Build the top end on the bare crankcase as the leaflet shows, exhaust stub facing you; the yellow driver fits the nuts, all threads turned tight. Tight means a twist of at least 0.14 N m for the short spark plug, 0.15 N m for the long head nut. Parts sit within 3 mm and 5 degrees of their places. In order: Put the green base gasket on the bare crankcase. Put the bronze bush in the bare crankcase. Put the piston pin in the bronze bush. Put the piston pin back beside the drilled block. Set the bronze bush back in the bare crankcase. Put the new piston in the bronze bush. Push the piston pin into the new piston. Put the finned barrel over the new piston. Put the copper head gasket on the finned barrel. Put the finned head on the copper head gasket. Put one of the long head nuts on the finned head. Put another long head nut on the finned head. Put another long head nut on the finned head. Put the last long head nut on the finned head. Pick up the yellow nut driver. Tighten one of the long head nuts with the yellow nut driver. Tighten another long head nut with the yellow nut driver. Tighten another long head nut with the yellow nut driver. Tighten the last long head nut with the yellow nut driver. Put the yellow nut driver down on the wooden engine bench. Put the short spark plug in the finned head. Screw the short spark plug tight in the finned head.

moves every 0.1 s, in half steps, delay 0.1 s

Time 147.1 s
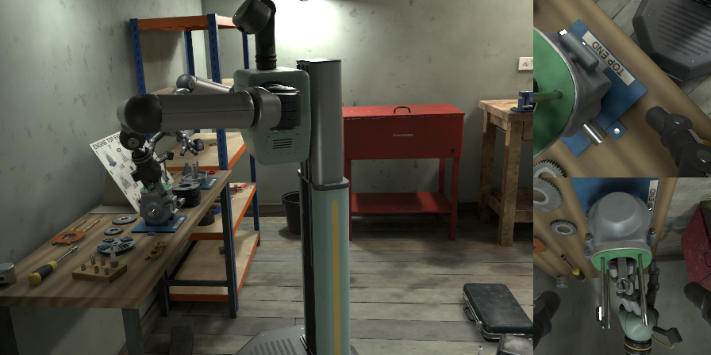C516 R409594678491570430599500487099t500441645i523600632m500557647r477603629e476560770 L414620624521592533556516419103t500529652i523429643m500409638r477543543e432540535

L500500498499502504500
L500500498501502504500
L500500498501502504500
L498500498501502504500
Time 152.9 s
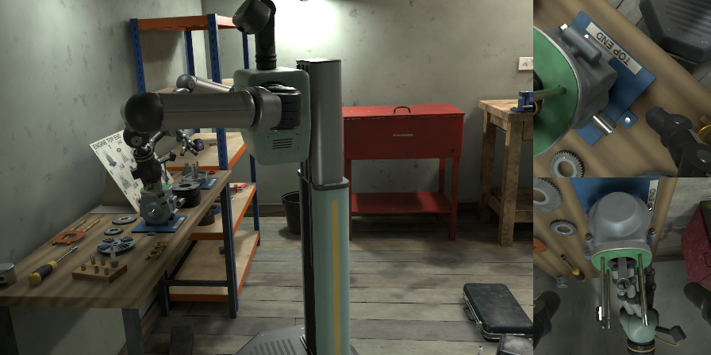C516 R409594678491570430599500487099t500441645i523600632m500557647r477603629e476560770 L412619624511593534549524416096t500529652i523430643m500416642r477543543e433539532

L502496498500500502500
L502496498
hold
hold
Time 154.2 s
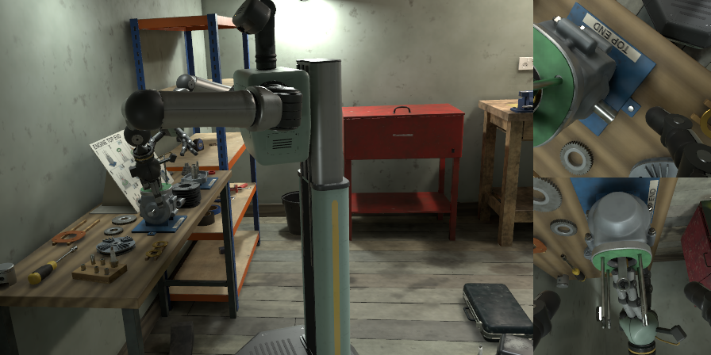C516 R409594678491570430599500487099t500441645i523600632m500557647r477603629e476560770 L410619622507595532540527412095t500529652i523430643m500416642r477543543e434536532

L493498492500506508500
L495498493500506508500
L495500493498506508500
L495500495499506506500
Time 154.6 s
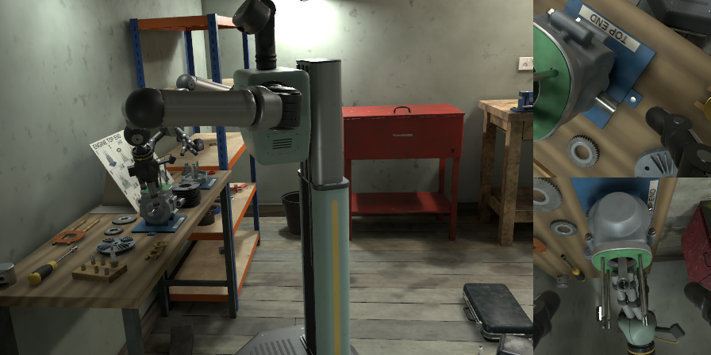C516 R409594678491570430599500487099t500441645i523600632m500557647r477603629e476560770 L409619621503595531534528410095t500529652i523430643m500416642r477543543e434536531

hold
L500500498
L502502498
L502502498500500502500
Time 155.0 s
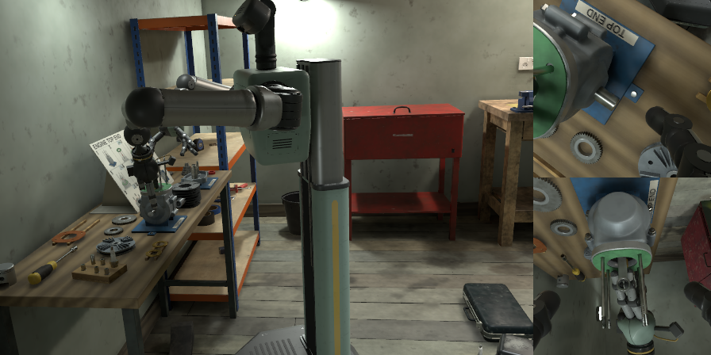C516 R409594678491570430599500487099t500441645i523600632m500557647r477603629e476560770 L408619620502595531531529409095t500529652i523430643m500416642r477543543e434536531

hold
L502498500500498502500
L502498500499496504500
L502498500
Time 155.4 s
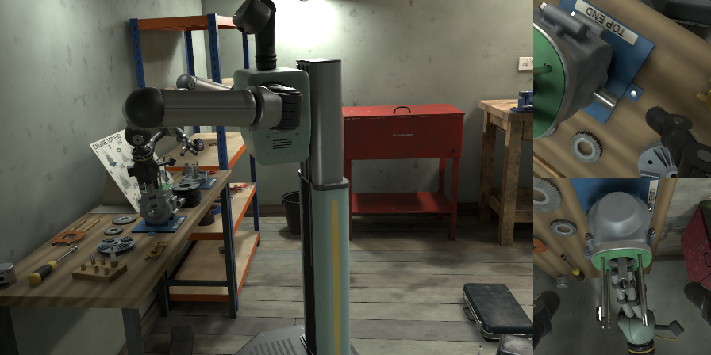C516 R409594678491570430599500487099t500441645i523600632m500557647r477603629e476560770 L408619620500595530532529410095t500529652i523430643m500416642r477543543e434536531

L502498500499498504500
L504498501497498503500
L504498501497498503500
L502500500500498502500
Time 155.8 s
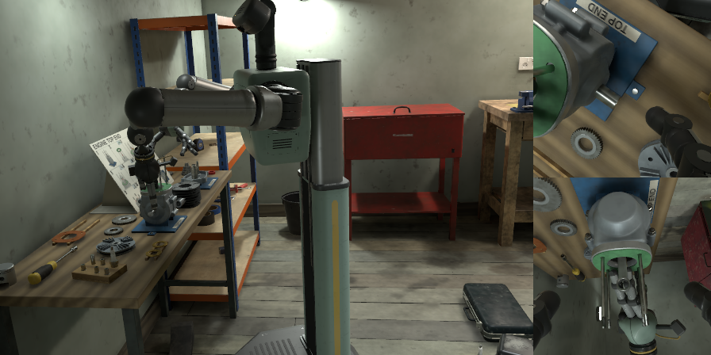C516 R409594678491570430599500487099t500441645i523600632m500557647r477603629e476560770 L408619621497596529533528410095t500529652i523430643m500416642r477543543e434535532

L502498500
L502498498500500498500
L502498498500500498500
L504498499503500497500
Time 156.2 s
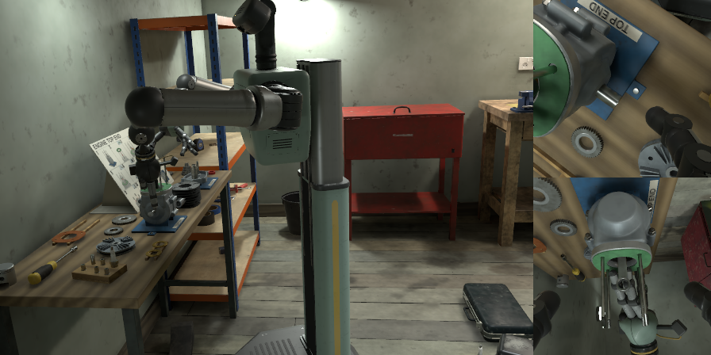C516 R409594678491570430599500487099t500441645i523600632m500557647r477603629e476560770 L408619621497596529533529410095t500529652i523430643m500416642r477543543e434535531

L506496499503498495500
L506498501501498494500
L508498502501498494500
L507498504501496494500
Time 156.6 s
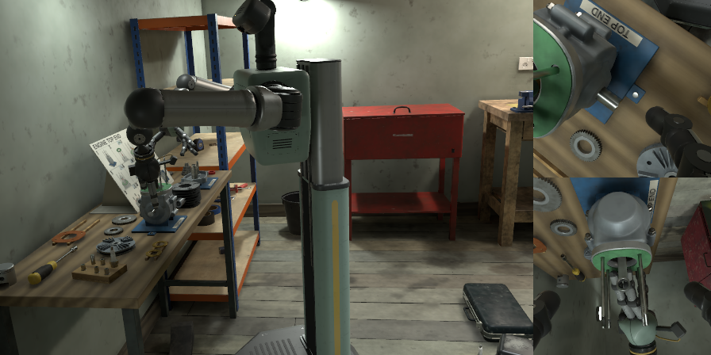C516 R409594678491570430599500487099t500441645i523600632m500557647r477603629e476560770 L408619621501595531535529411095t500529652i523430643m500416642r477543543e434536531

L507498504503496495500
L507500504504498493500
L508500502502496492500
L507500504500496492500
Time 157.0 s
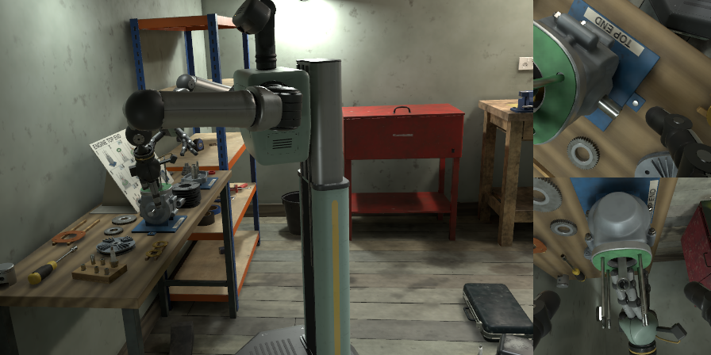C516 R409594678491570430599500487099t500441645i523600632m500557647r477603629e476560770 L410619622505594533539528412095t500529652i523430643m500416642r477543543e434537531

L509500504500496490500
L509500504502496490500
hold
hold
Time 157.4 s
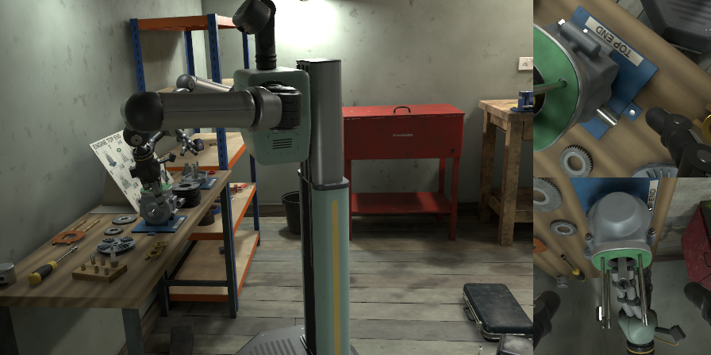C516 R409594678491570430599500487099t500441645i523600632m500557647r477603629e476560770 L411619623510594533544526414095t500529652i523430643m500416642r477543543e433539532

hold
hold
L502500498500498502500
L502502498
L502502498500500502500
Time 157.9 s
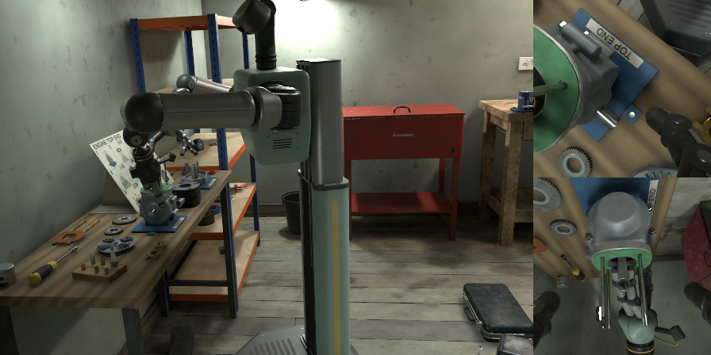C516 R409594678491570430599500487099t500441645i523600632m500557647r477603629e476560770 L411619623509594533544526414095t500529652i523430643m500416642r477543543e433539532

L500502498
L502502498500500498500
hold
hold
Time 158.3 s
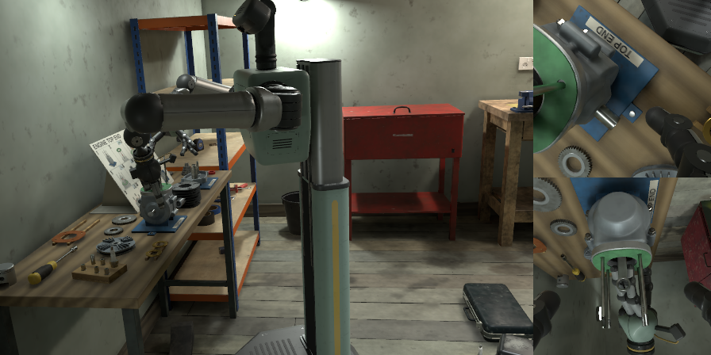C516 R409594678491570430599500487099t500441645i523600632m500557647r477603629e476560770 L411620623510594533544526414096t500529652i523430643m500416642r477543543e433539532

L502502500498500498500
L504502501
L504502499499498496500
L502502498
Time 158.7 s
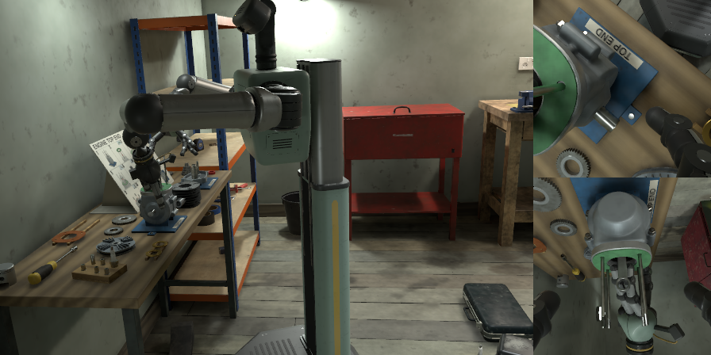C516 R409594678491570430599500487099t500441645i523600632m500557647r477603629e476560770 L411620624511594533545525414097t500529652i523430643m500415642r477543543e433539533

L502502498m500502501
hold
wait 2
L502502498
L502502498498500498500
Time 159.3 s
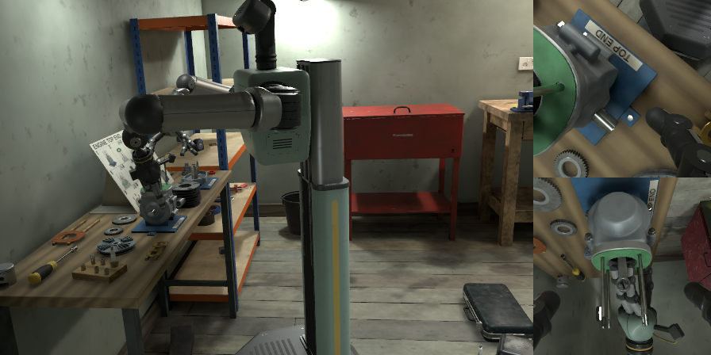C516 R409594678491570430599500487099t500441645i523600632m500557647r477603629e476560770 L411620624512593534545525415097t500529652i523430643m500414641r477543543e433540533

L504504499
L504504501498498498500
L504504499
L502504498498498498500
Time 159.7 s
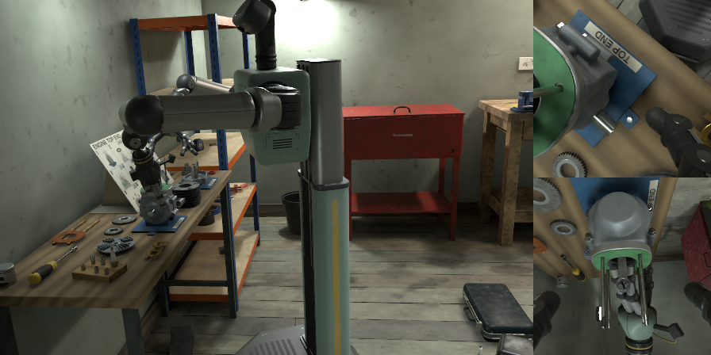C516 R409594678491570430599500487099t500441645i523600632m500557647r477603629e476560770 L412621624513593534546525415098t500529652i523430643m500413640r477543543e433540533

L504504499
L504504499497498497500
hold
hold
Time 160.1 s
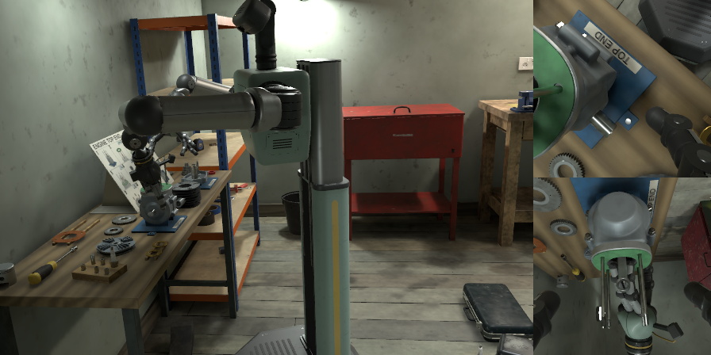C516 R409594678491570430599500487099t500441645i523600632m500557647r477603629e476560770 L412621624513593533548523415099t500529652i523430643m500412640r477543543e432540533

L500502498500502502500m500503502
L500502498501504506500e501490504
L500500498499504506500
L502496498m500504502
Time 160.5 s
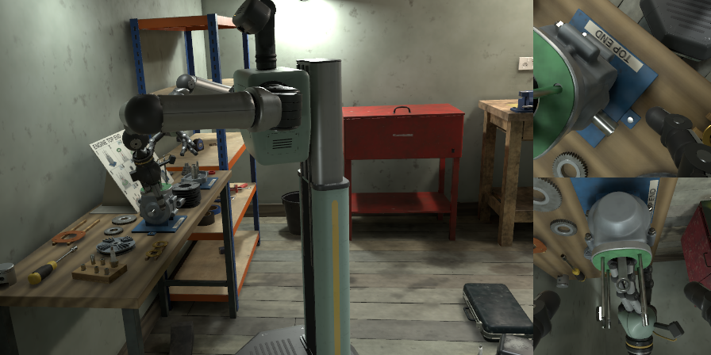C516 R409594678491570430599500487099t500441645i523600632m500557647r477603629e476560770 L411621624511594534545525414099t500529652i523430643m500412640r477543543e433539533

L502494498500500502500
L503494497
L503492497
L503492497
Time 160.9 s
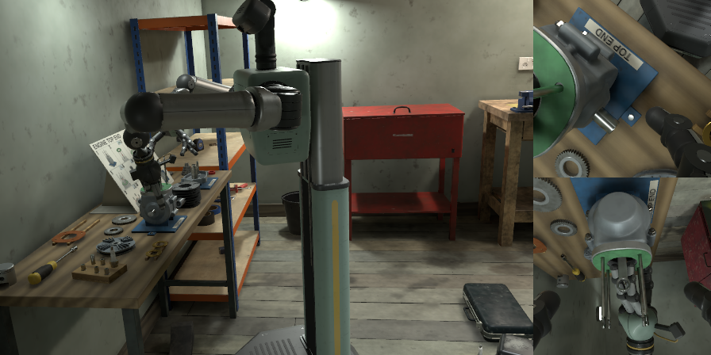C516 R409594678491570430599500487099t500441645i523600632m500557647r477603629e477560770 L411620624510594533545526414097t500529652i523431644m500414641r477543543e433538533

L502494498
hold
hold
hold
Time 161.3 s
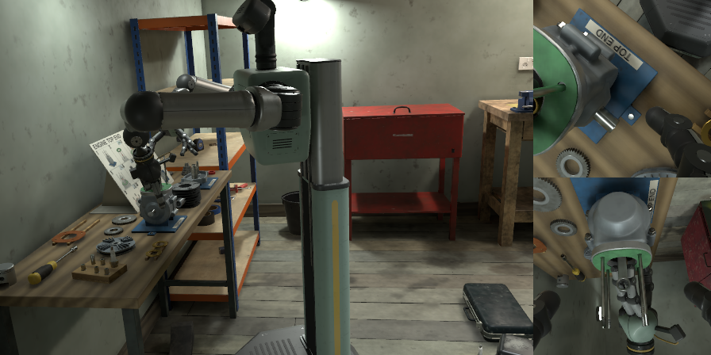C516 R409594678491570430599500487099t500441645i523600632m500557647r477603629e477560770 L411620624511594533545525414096t500529652i523430643m500416642r477543543e433538533

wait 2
L502498498500502498500
L501496496499502496500
L501496496499502496500
L501496496499504496500
L503498497501504496500
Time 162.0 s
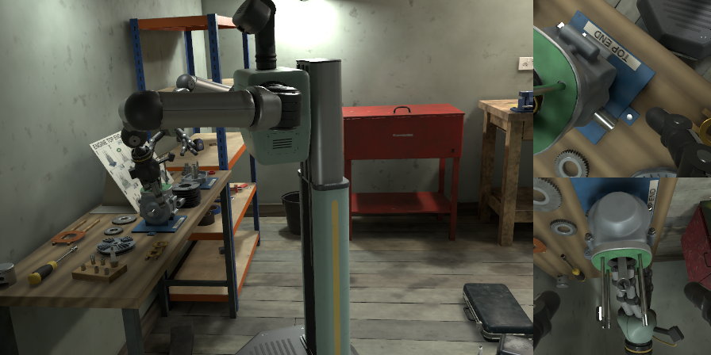C516 R409594678491570430599500487099t500441645i523600632m500557647r477603629e477560770 L411619623514594533544524413096t500529652i523430643m500416642r477543543e432537534

L503498497
hold
L503498497500502500500
hold
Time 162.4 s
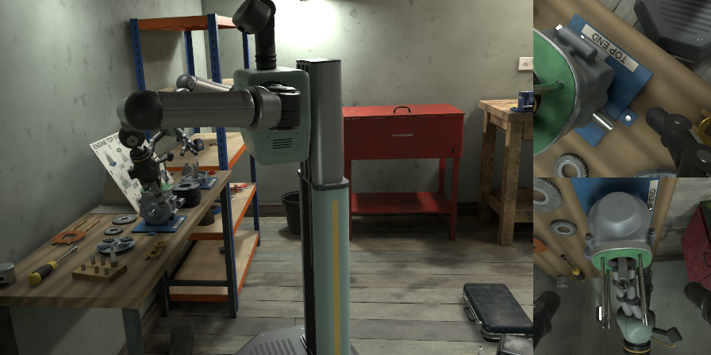C516 R409594678491570430599500487099t500441645i523600632m500557647r477603629e477560770 L411619623516593533543523413096t500529652i523430643m500416642r477543543e433537534

hold
L503498497499500504500
L501496496501500506500
L499494496502500509500
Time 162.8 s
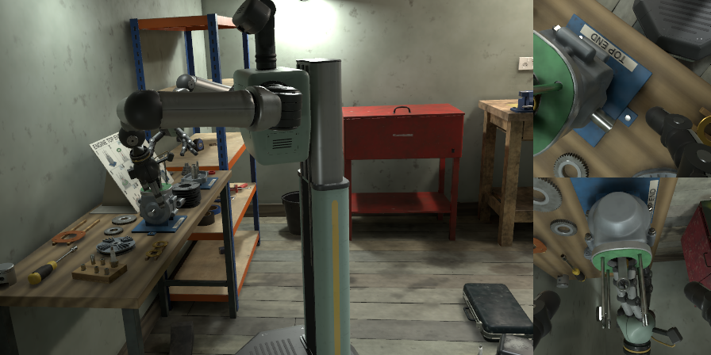C516 R409594678491570430599500487099t500441645i523600632m500557647r477603629e477560770 L411619622514594532542524412096t500529652i523430643m500416642r477543543e433537533

L500494498502502509500
L500496498501500506500
hold
L502498498500500502500
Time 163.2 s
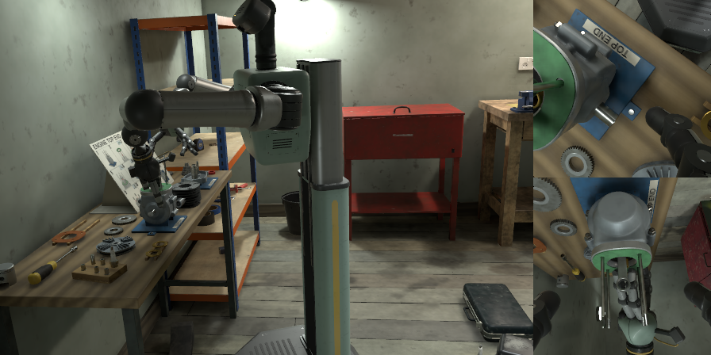C516 R409594678491570430599500487099t500441645i523600632m500557647r477603629e477560770 L411619622510594533541527413096t500529652i523430643m500416642r477543543e434537532

hold
hold
L499500496500502502500
L495500493499504506500
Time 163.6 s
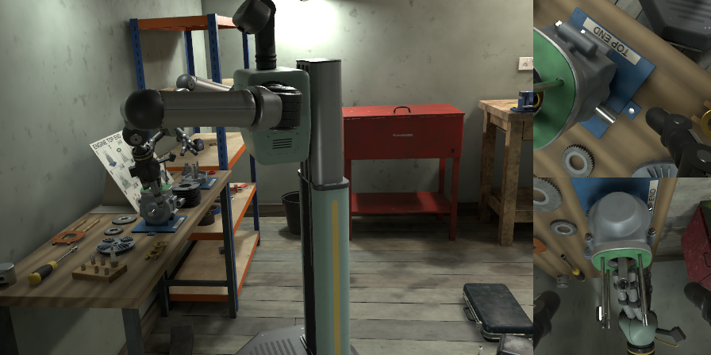C516 R409594678491570430599500487099t500441645i523600632m500557647r477603629e477560770 L411618622509594533540527412096t500529652i523430643m500416642r477543543e434537532

L495500493500506508500
L495500493500506508500
L495498493498506508500
L493498492498506510500
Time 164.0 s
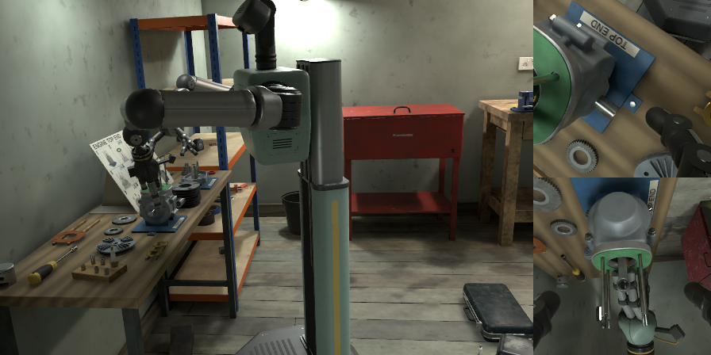C516 R409594678491570430599500487099t500441645i523600632m500557647r477603629e477560770 L409619621506595532535528411096t500529652i523430643m500416642r477543543e434536531

L493500492498506510500
L495500493500506508500
hold
L500500498
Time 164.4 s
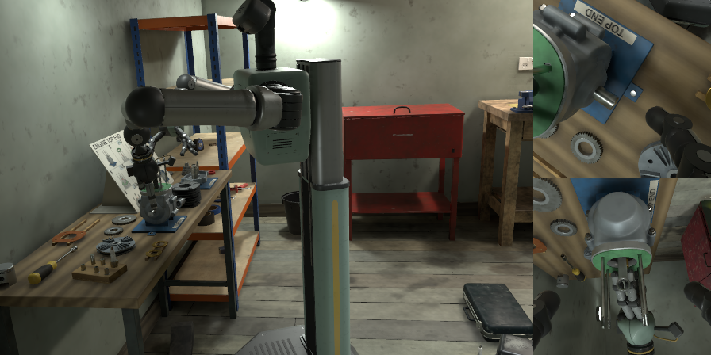C516 R409594678491570430599500487099t500441645i523600632m500557647r477603629e477560770 L407619619501595531529530409096t500529652i523430643m500416642r477543543e435535530

L502502498500500502500
L502502500
hold
hold
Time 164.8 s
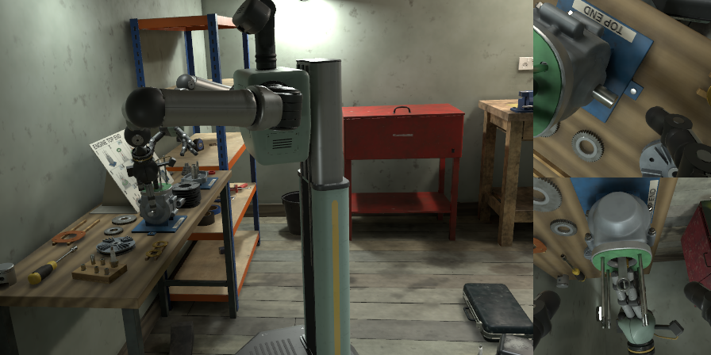C516 R409594678491570430599500487099t500441645i523600632m500557647r477603629e477560770 L407619620500595531529530409096t500529652i523430643m500416642r477543543e434536530

L502498500500498502500
hold
L502498500500498502500
L502498500499498504500
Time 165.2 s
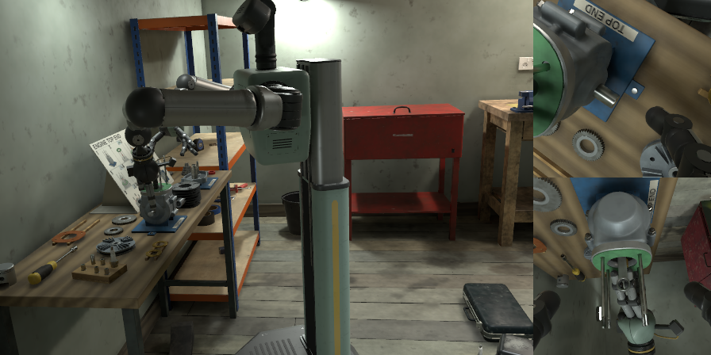C516 R409594678491570430599500487099t500441645i523600632m500557647r477603629e477560770 L407619620499595531530530409096t500529652i523430643m500416642r477543543e434535530

L502498500
L502498500498498502500
L502498500498498502500
hold
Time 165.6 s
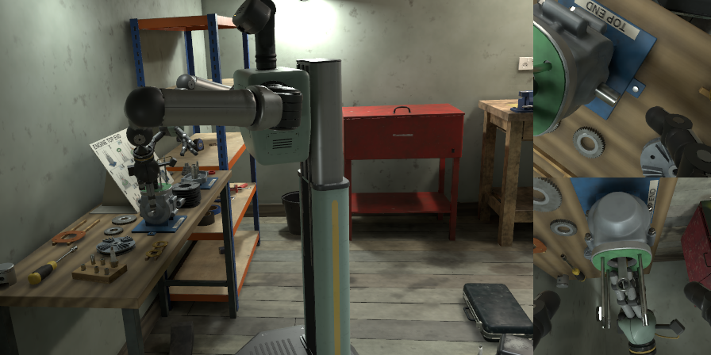C516 R409594678491570430599500487099t500441645i523600632m500557647r477603629e477560770 L407619620497596529530529409096t500529652i523430643m500416642r477543543e434535531

L502500500500498502500
hold
L504498501
L504498499500498498500
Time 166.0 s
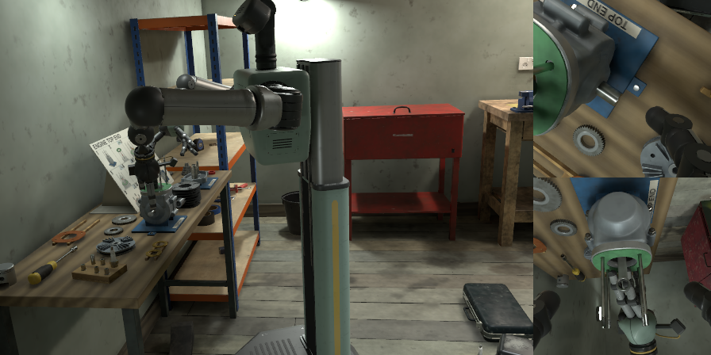C516 R409594678491570430599500487099t500441645i523600632m500557647r477603629e477560770 L407619621496596529531529409096t500529652i523429643m500416642r477543543e434535531

L504496499501498496500
L505496497501498496500
L506496499503496495500
L508498500503496495500
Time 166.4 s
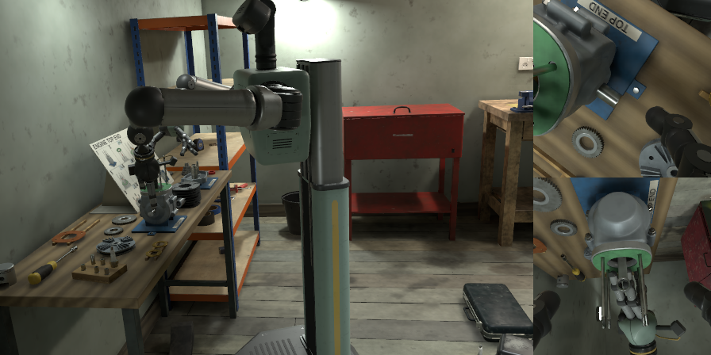C516 R409594678491570430599500487099t500441645i523600632m500557647r477603629e477560770 L407619621498595530533529410096t500529652i523430643m500416642r477543543e434535531

L508500502503496495500
L509500504504496493500
L509500504504496493500
L507500504504496493500
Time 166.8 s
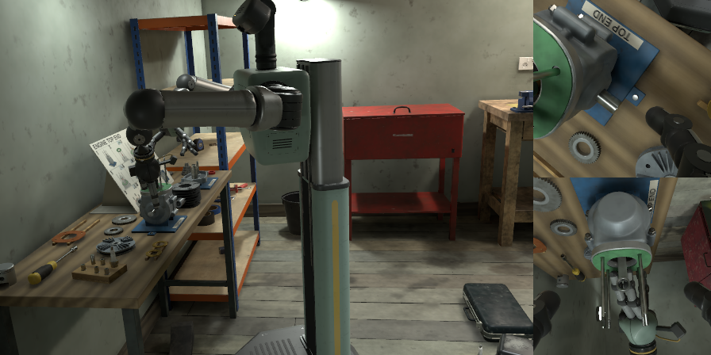C516 R409594678491570430599500487099t500441645i523600632m500557647r477603629e477560770 L409619622502595533538529412096t500529652i523430643m500416642r477543543e434537530

L508500502506496493500
L508502502506496493500
L508502502503496495500
L507500504503496495500
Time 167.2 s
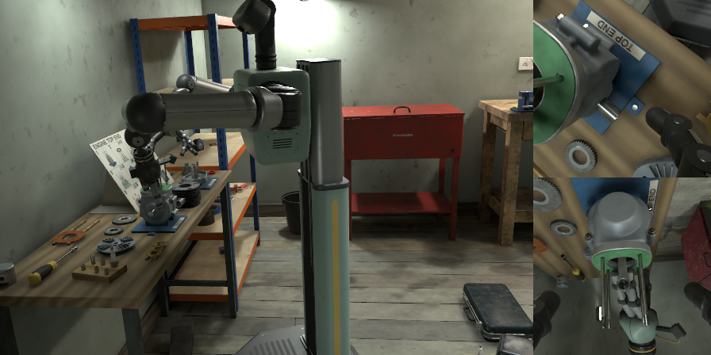C516 R409594678491570430599500487099t500441645i523600632m500557647r477603629e477560770 L410620622506593536542530414096t500529652i523430643m500416642r477543543e434539529

L507500504504496493500
L508502502504496493500
L506502499503496495500
hold
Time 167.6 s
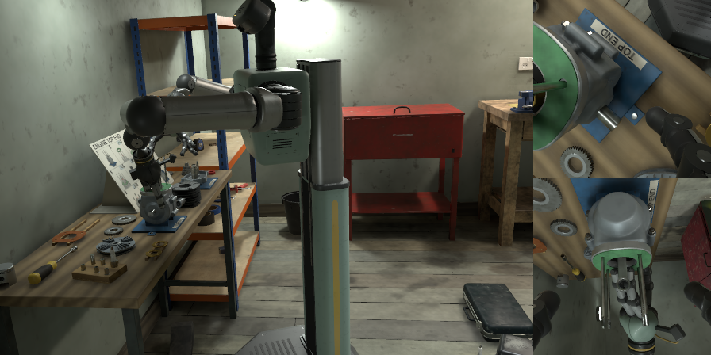C516 R409594678491570430599500487099t500441645i523600632m500557647r477603629e477560770 L411620623509592538546530416096t500529652i523430643m500416642r477543543e435541529

hold
hold
L502500500
L502502500
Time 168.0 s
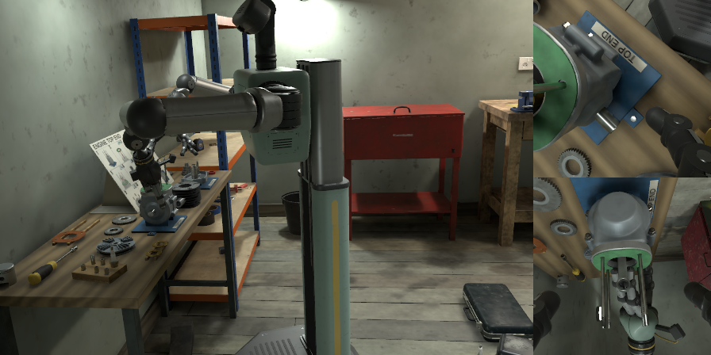C516 R409594678491570430599500487099t500441645i523600632m500557647r477603629e477560770 L411620624510592539547530417096t500529652i523430643m500416642r477543543e435541529

L502502498
L502502498
L502502498
L504502499500500498500
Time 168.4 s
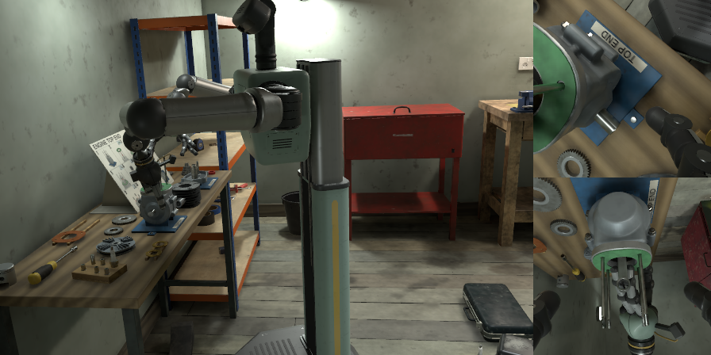C516 R409594678491570430599500487099t500441645i523600632m500557647r477603629e477560770 L412621624510592539547530417096t500529652i523430643m500416642r477543543e435542529

hold
L502502498498500498500
hold
L502502498498500498500m500502501e495494503
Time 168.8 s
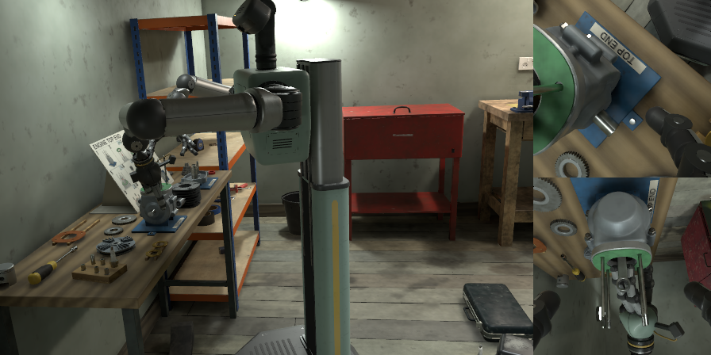C516 R409594678491570430599500487099t500441645i523600632m500557647r477603629e477560770 L412621624511592539547529417097t500529652i523430643m500414641r477543543e434542529

hold
L502502498498500498500i500499500
hold
hold
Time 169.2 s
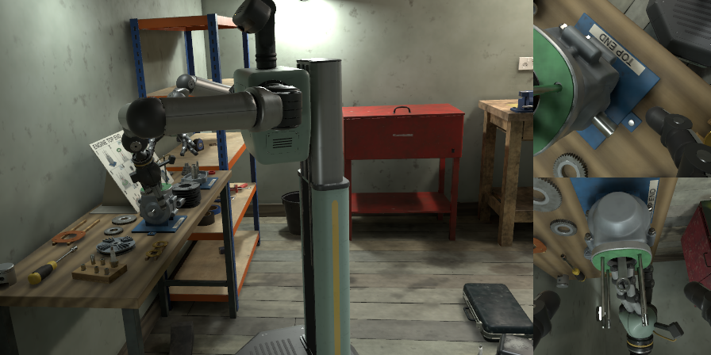C516 R409594678491570430599500487099t500441645i523600632m500557647r477603629e477560770 L412621624512591539547529417098t500529652i523429643m500414641r477543543e434541529

hold
L502502500
L504504501498498498500
hold
L502504498
L502504498497498497500
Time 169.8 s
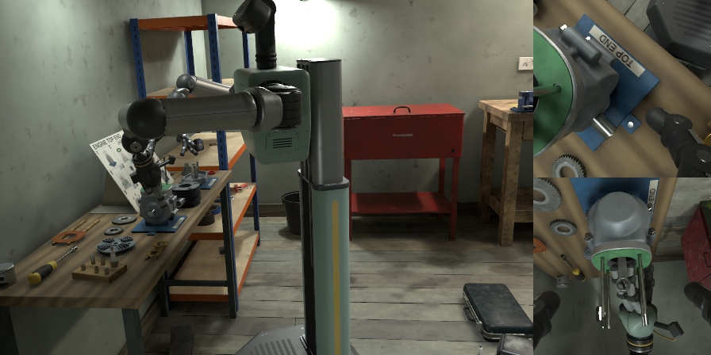C516 R409594678491570430599500487099t500441645i523600632m500557647r477603629e477560770 L412622624513591539548529417099t500529652i523430643m500413640r477543543e434542529

hold
L504504499
L504504499498500498500
L504504499499498496500
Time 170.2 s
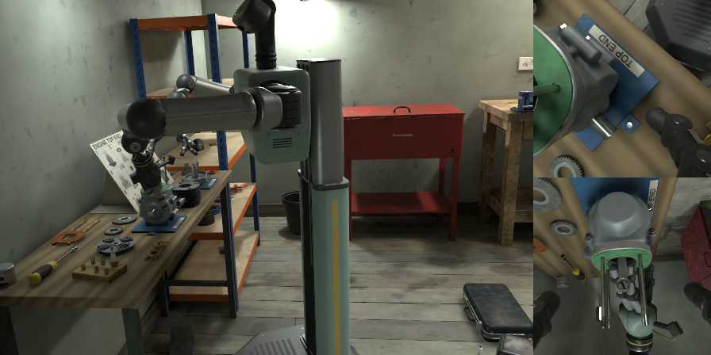C516 R409594678491570430599500487099t500441645i523600632m500557647r477603629e477560770 L412622624513591539549528418100t500529652i523429643m500412639r477543543e434542530

L504504499
hold
L502504498
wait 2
L502504498497500497500
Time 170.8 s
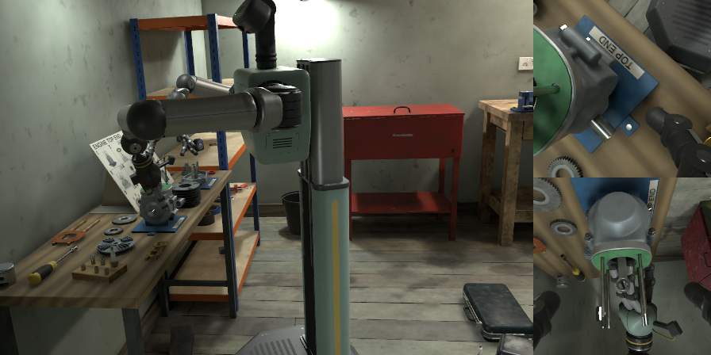C516 R409594678491570430599500487099t500441645i523600632m500557647r477603629e477560770 L412622624514591540550528418100t500529652i523429643m500411639r477543543e434542529

hold
L504504499495498495500
L506502499495498493500m500504502
hold
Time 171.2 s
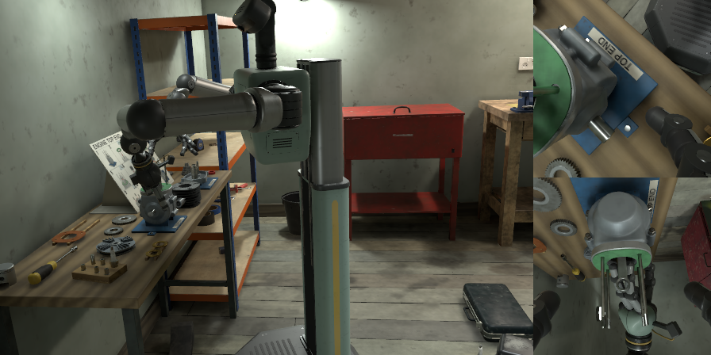C516 R409594678491570430599500487099t500441645i523600632m500557647r477603629e477560770 L413622624516591539551526418101t500529652i523429643m500410639r477543543e434542530

hold
hold
L502498498500500500500
Lm500503502
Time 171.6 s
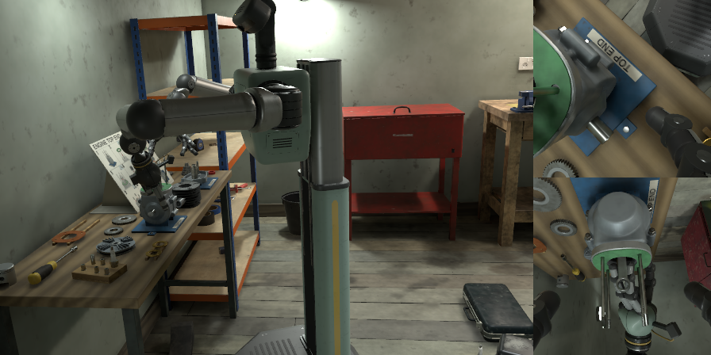C516 R409594678491570430599500487099t500441645i523600632m500557647r477603629e477560770 L413622624516591539551526418101t500529652i523429643m500411638r477543543e434542530

hold
hold
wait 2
L504500499498498498500
L504500499499498496500
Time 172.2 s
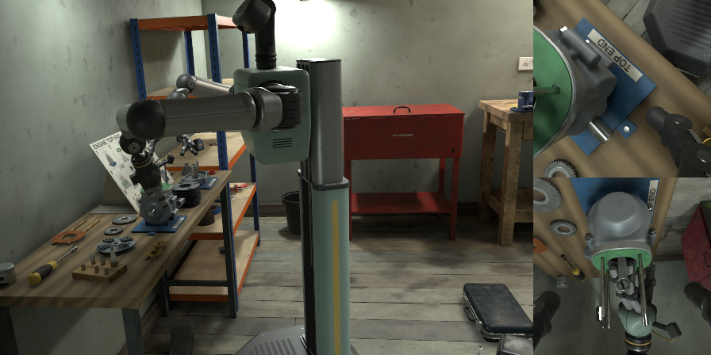C516 R409594678491570430599500487099t500441645i523600632m500557647r477603629e477560770 L413622624517591539551526418101t500529652i523429643m500410638r477543543e434542530

L504500499499498496500
L504502499499498496500
hold
L504502499499498496500
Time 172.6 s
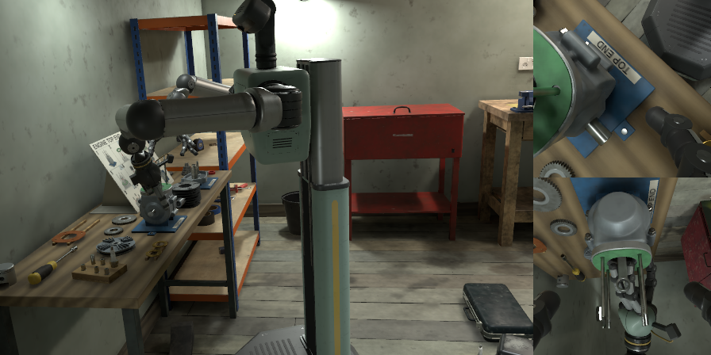C516 R409594678491570430599500487099t500441645i523600632m500557647r477603629e477560770 L413622624519590539553524419102t500529652i523429643m500410638r477543543e434543531

hold
hold
L502500498498500498500
hold
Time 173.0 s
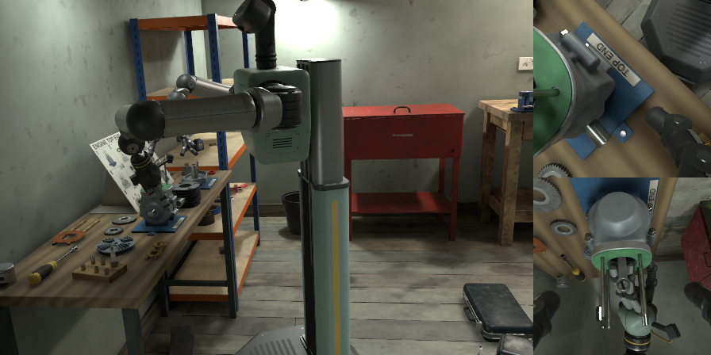C516 R409594678491570430599500487099t500441645i523600632m500557647r477603629e477560770 L414622624520590539554523419102t500529652i523429643m500409638r477543543e434543531

Lm500503502
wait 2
L500500498498500502500
L500500498500500502500
L500500498500500502500
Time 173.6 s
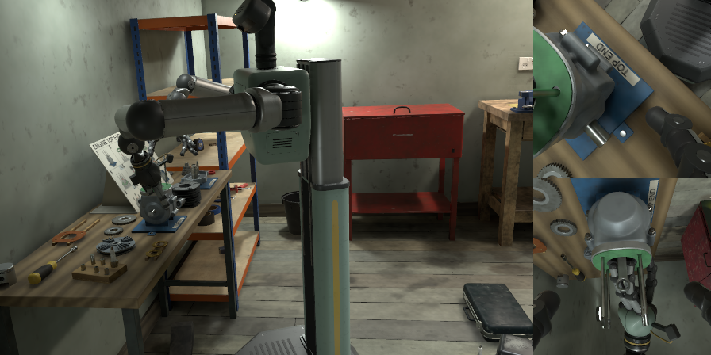C516 R409594678491570430599500487099t500441645i523600632m500557647r477603629e477560770 L413622624519590539554524419102t500529652i523429643m500410638r477543543e434543531

L500498498500500502500i500499500
hold
L500498498500500502500
L500496498500502502500
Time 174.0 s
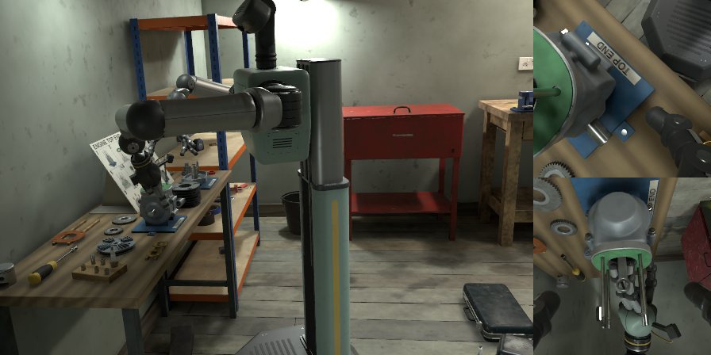C516 R409594678491570430599500487099t500441645i523600632m500557647r477603629e477560770 L413622624518590539553524419101t500529652i523429643m500410638r477543543e434543531

L503494497m499502501
L503494497m499502501
L502492498
L502492498
